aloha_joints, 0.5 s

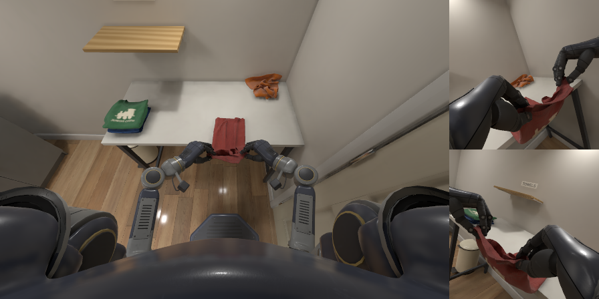R joints 18 -19 -2 114 70 -64 -55, 393 -82 153, 29 60 -75, 75 35 56, 0, tips 15 40 125, 21 54 127, 2 50 127, -13 47 122, -28 49 109. L joints -7 -21 9 115 69 -50 -50, 387 51 153, 28 -60 -75, -75 36 -56, 0, tips 14 -38 125, 20 -52 126, 5 -52 126, -13 -47 122, -28 -49 109. Torso joints 631. Base. Head 0 60. Camera 98 0 695, 50 0 -87, 0 -100 0
[-0.131, -0.369, 0.153, 2.008, 1.209, -0.866, -0.873, 0.00, 0.014, -0.038, 0.125, 0.020, -0.052, 0.126, 0.005, -0.052, 0.126, -0.013, -0.047, 0.122, -0.028, -0.049, 0.109, 0.309, -0.324, -0.041, 1.981, 1.217, -1.109, -0.968, 0.00, 0.015, 0.040, 0.125, 0.021, 0.054, 0.127, 0.002, 0.050, 0.127, -0.013, 0.047, 0.122, -0.028, 0.049, 0.109, 0.631, 0.000, 0.000, 0.000, -0.001, 1.046]

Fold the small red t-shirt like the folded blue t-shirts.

[-0.132, -0.356, 0.153, 2.024, 1.171, -0.883, -0.817, 0.00, 0.019, -0.068, 0.111, 0.020, -0.034, 0.118, 0.005, -0.042, 0.121, -0.013, -0.047, 0.121, -0.027, -0.049, 0.109, 0.304, -0.315, -0.042, 2.002, 1.181, -1.121, -0.919, 0.00, 0.019, 0.072, 0.110, 0.019, 0.035, 0.118, 0.005, 0.039, 0.120, -0.013, 0.047, 0.122, -0.028, 0.050, 0.109, 0.631, 0.000, 0.000, 0.000, -0.003, 1.044]
